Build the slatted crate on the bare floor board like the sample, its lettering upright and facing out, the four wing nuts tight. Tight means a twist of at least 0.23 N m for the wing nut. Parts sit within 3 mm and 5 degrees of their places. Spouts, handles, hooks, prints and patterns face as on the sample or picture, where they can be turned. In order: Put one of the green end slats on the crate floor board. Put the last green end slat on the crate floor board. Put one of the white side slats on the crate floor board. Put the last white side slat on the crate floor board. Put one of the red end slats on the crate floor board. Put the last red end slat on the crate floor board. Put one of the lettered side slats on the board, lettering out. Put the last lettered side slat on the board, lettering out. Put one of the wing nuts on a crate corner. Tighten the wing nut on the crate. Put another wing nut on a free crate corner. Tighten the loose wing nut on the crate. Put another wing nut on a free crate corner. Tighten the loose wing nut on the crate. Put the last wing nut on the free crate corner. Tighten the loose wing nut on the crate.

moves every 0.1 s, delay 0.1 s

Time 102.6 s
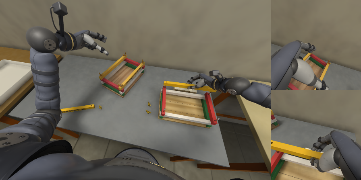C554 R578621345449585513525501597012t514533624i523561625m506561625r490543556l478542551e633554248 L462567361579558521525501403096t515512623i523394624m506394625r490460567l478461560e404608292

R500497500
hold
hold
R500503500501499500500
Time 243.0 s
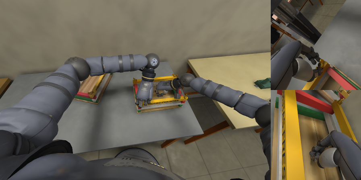C554 R539650347500600501410499544000t515542624i523550625m507549625r490542556l478542551e610581280 L504625320500600500542500591015t515468624i524438625m506438625r490460567l479461560e443567329

L500502502500539500500e525473503
L499501502499540500500i500501500e523480501
L499501502499540500500e521477500
L499502503500539500500t498499500
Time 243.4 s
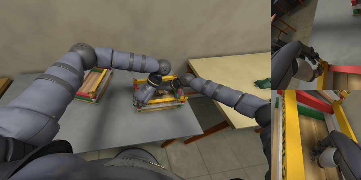C554 R539650347500600501410499544000t515542624i523550625m507549625r490542556l478542551e610581280 L504625320500600500585500552016t516469625i523438626m506438625r490460567l479461560e453556330

L500502503500539500500t498498500e512485499
Re499504499 L499502503500538500500i500502499
L500502504500533501500t498497499
L500502504499524501500t497497499i501502499
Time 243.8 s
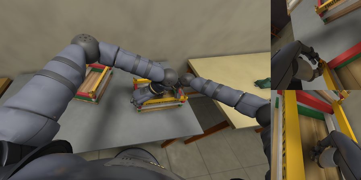C554 R539650347500600501410499544000t515542624i523550625m507549625r490542556l478542551e610580281 L503625320500600500600500501016t516469625i523438625m506438625r490460567l479461560e457551329

L500501504499513500500
L501501504500503500500t497502499i501497500m500496500
L501502504500487500500t496506499i500493500m500493500
L502502503500473500500t496507499i500492500
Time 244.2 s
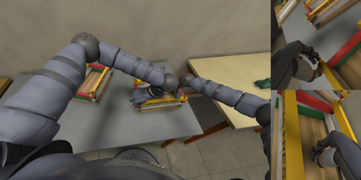C554 R539650347500600501410499544000t515542624i523550625m507549625r490542556l478542551e610580281 L503625320500600500600500497022t514471624i524435625m506434625r490460567l479461560e457551329

L502502503499467500500t498506500
L502501503499468500500t501502500i500499500
L502496504499475500500t502500500m500499500e493501501
L501492504500482500500
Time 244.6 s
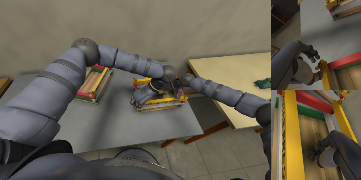C554 R539650347500600501410499544000t515542624i523550625m507549625r490542556l478542551e610580281 L504624320500600500592500540030t514476624i524430625m506431625r490460567l479461560e455554329

L501490503500488500500
L501490503499493500500
L501494503499497500500
hold
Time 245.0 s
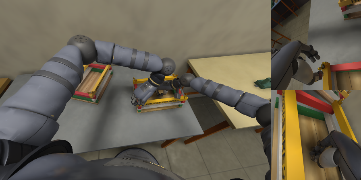C554 R539650347500600501410499544000t515542624i523550625m507549625r490542556l478542551e610580281 L504619320500600500586500551030t514476624i524431625m506431625r490460567l479461560e453552330

hold
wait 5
L502502504500496501500t501496500i500505500m500505500
L502502504500491501500
L501501503499487500500i500505500m500505500
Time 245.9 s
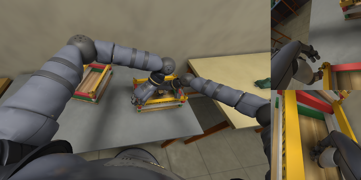C554 R539650347500600501410499544000t515542624i523550625m507549625r490542556l478542551e610580281 L504619320500600500584500554026t515474624i524433625m506433625r490460567l479461560e453553330

L501501503499483500500t500497500i500504500m500504500
L502502504500479500500m500503500e492500501
L502502504500474500500t500497500
L501501505500465500500t500497500
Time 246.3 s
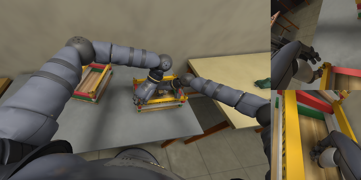C554 R539649347500600501410499544000t515542624i523550625m507549625r490542556l478542551e610580281 L504619320500600500566500575017t515471624i524438625m506438625r490460567l479461560e449553330

L501501505500456500500i499502500m500502500r500500499e469507500
L501502505499452500500i500501500m500501500e464503499
L501502505499451500500t500498500i500502500m500502500e460502497
L501502505500451500500t500500501i500499500m500499500e457502495
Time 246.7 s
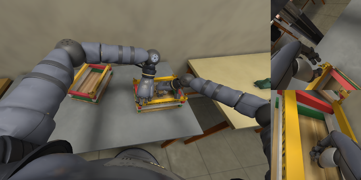C554 R539650347500600501410499544000t515542624i523550625m507549625r490542556l478542551e610580281 L505620321499600500508500600013t515468624i524439625m506439625r490460566l479461560e435556330

L501501505500451500500i500499500e457497493
L500502504500451500500e455495490
L500501505500451500500e457493488
L500502505500451499500e461489487
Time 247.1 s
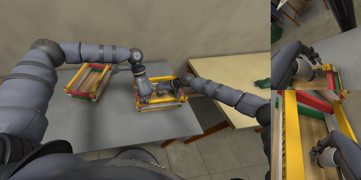C554 R539650347500600501410499544000t515542624i523550625m507549625r490542556l478542551e610580281 L505619321499600500440499580014t515468625i524439625m506439625r490460566l479461560e417554326

L500502505500452499500e467484487
L500501504500459500500e480476491
L500501503499466500500e491471494
L500502504500469500500
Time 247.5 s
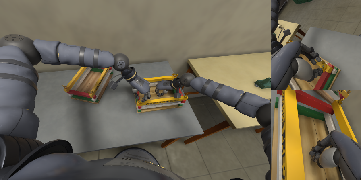C554 R539650347500600501410500544000t515542624i523550625m507549625r490542556l478542551e610580281 L504620322499600500404499527014t515468625i524439625m506439625r490460566l479461560e408545322

L499503503500471500500
L500501503499472500500
L500505503499477500500
L501509504500482500500
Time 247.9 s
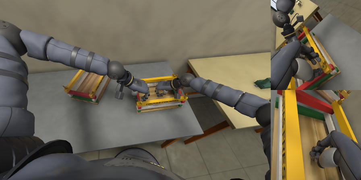C554 R539650347500600501410499544000t515542624i523550625m507549625r490542556l478542551e610580281 L503620322499600500401499486014t515468625i524439625m506439625r490460566l479461560e407539321

L501512504500489500500
L501514504
L501511503499506500500
L502506502499516500500
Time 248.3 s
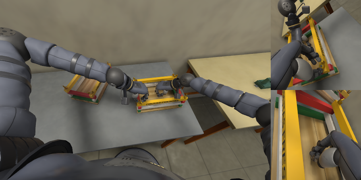C554 R539650347500600501410499544000t515542624i523550625m507549625r490542556l478542551e610580281 L503625322500600500403500475014t515468625i524439625m506439625r490460566l479461560e407544322

L502502504500522500500
L502502504500523500500t500499499e510489503
L502501504500523500500e499513501
R504519498 L502501503500525500500e495532501
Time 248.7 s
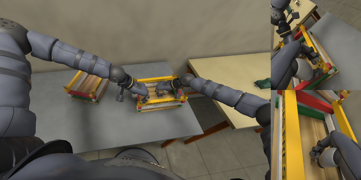C554 R539650347500600501410499544000t515542624i523550625m507549625r490542556l478542551e610580281 L504625322499600500400499505016t516470625i524438625m506439625r490460566l479461560e410541323

L502501503499532500500t498497499
L502501503499539500500t496496499
L503501502499543500500i500503499
L502501501499544500500
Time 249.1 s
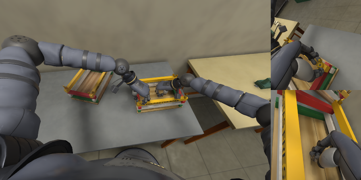C554 R539650347500600501410499544000t515542624i523550625m507549625r490542556l478542551e610580280 L504625322499600500414499551017t519470625i524436626m506439625r490460566l479461560e414554325

L502501501499544499500t496492498i500505499m500503499r500500499l500500499
L502501501500544499500t497487496i499507498m500505498r500500497l500500497e537506510
L501501501500544500500t496484495i499509497m500506497
L501501501500543501500t496485495m500504498r500500497l501500497
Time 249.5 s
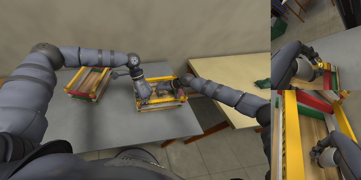C554 R539650347500600501410499544000t515542624i523550625m507549625r490542556l478542551e610580280 L505625321501600500461500592015t521469625i523436626m506442624r490460564l479461558e428558328

L501501501500536501500t495487496i500509498m500501500r500500497e533498505
L500501502500527500500t494486496r500500497l501499498
L499501502500516500500r500500497l500500498
L499501503500504501500t494487496l500500498
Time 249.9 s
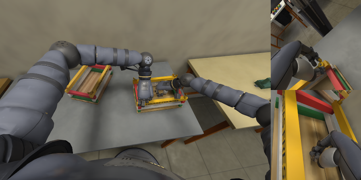C554 R539650347499600501410499544000t515542624i523550625m507549625r490542556l478542551e610580280 L505625321501600500506500600013t524468624i522436626m506444623r490460560l479460555e437558330

L499502503500488501500t493492498i500506498m500497501r499500500l501500500
L499502504500475501500t492501500i501500499m500491502r500499504l500500503
L499501504500468500500t492507500i501495499m500488502r500500504e471499496
L500500504500467500500t493508500i501494500m500490501r500501503e470497495
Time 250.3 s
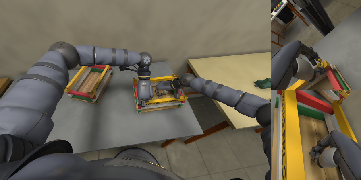C554 R539650347499600501410499544000t515542624i523550625m507549625r490542556l478542551e610580280 L505625321500600500484500599017t520469624i523436625m506438625r490460562l479461555e430558329

L501496504500474500500t495507500i501495500r500500502l500500502e477494496
L501493504499483500500t498503500r500500502e484493497
L501490504499489500500t500501500i501500500l500500502
L501490503499492500500t501499500i500501500r500500502l500500502
